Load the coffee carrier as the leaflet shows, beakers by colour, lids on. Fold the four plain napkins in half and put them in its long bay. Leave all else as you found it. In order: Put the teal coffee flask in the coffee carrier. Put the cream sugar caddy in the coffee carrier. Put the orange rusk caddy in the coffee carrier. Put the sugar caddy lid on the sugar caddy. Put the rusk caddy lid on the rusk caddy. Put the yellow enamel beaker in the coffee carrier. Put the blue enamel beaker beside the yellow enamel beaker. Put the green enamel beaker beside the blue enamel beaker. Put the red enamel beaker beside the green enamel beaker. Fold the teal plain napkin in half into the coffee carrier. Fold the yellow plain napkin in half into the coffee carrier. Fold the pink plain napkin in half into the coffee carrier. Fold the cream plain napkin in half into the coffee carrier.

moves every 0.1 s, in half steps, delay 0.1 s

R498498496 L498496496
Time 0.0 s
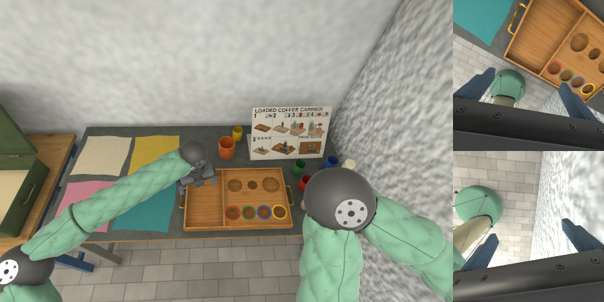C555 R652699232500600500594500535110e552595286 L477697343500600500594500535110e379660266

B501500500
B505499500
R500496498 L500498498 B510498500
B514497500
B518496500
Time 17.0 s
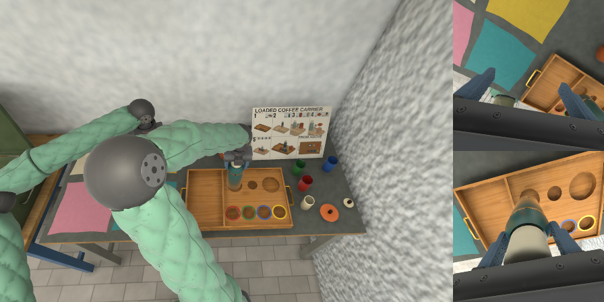C555 R516714376500600500600500504072e462579291 L429697387500600500594500534110e331659310

R505532510e486536558
R502530502e479536551
R502524498e484530542
R500514496e492524533
R500506496e497518526
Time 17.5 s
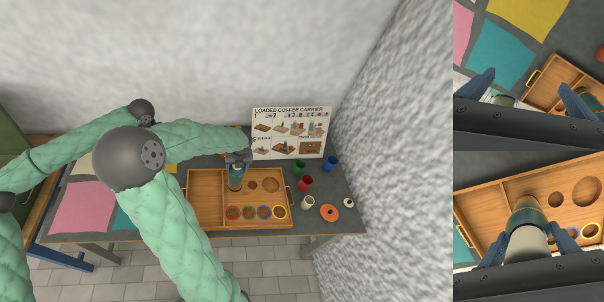C555 R517722378501600500600499504072e460584299 L429697386500600500594500534110e331659310

Re496514523 L500496496
hold
hold
R498492498
hold
hold
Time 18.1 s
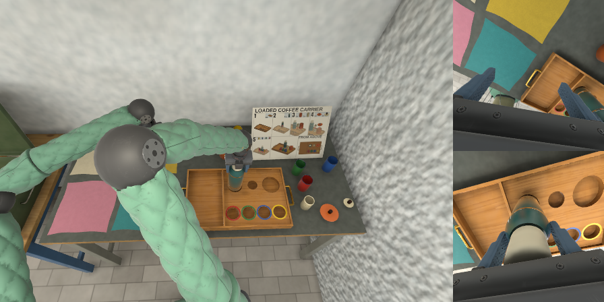C555 R517723378501600500600499504072e460585299 L429697386500600500594500534110e331659310

hold
R498492496
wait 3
R500492498
R502494498
R502496498
R502498498
R502500498
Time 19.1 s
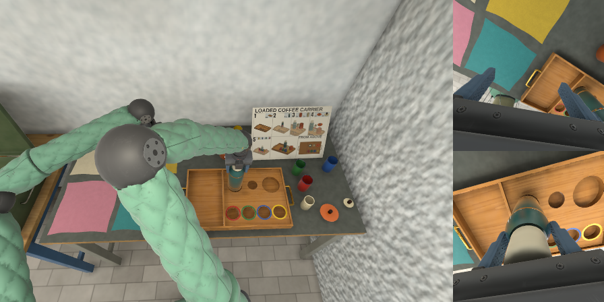C555 R517724378501600500600499504072e460585300 L430697386500600500594500534110e331659310

R502502498
R500502498
R498502496
R498502496
R500502496
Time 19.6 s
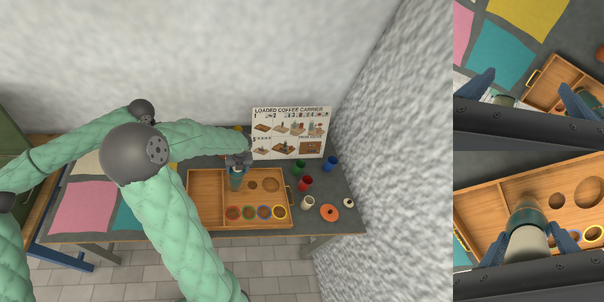C555 R517727378501600500600499504072e461586302 L430697386500600500594500534110e331659310

R500504498
R500504498
R498504498
R498502496
R498502496
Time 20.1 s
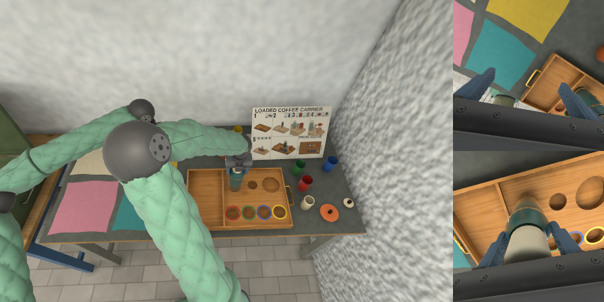C555 R517730378501600500600499504072e461587304 L430697386500600500594500534110e331659310

R500502496
R500504496
R500492496
hold
hold
